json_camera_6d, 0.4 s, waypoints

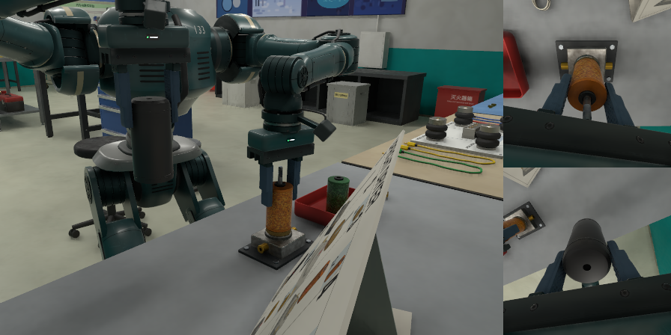R -143 -73 584, -1 95 31, -81 17 -56, 56. L 49 50 732, -1 95 31, -82 17 -55, 45. Base. Camera 381, 1 -95 -31
{"right": {"position": [-0.143, -0.073, 0.584], "rotation": [0.586, 0.255, -0.769, -0.810, 0.169, -0.561], "gripper": 0.056}, "left": {"position": [0.049, 0.050, 0.732], "rotation": [0.574, 0.261, -0.776, -0.819, 0.166, -0.550], "gripper": 0.045}, "base": [0.000, 0.000, 0.000]}

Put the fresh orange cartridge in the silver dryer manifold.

{"right": {"position": [-0.143, -0.073, 0.584], "rotation": [0.587, 0.255, -0.769, -0.810, 0.168, -0.562], "gripper": 0.046}, "left": {"position": [0.049, 0.050, 0.732], "rotation": [0.574, 0.262, -0.776, -0.819, 0.164, -0.550], "gripper": 0.057}, "base": [0.000, 0.000, 0.000]}
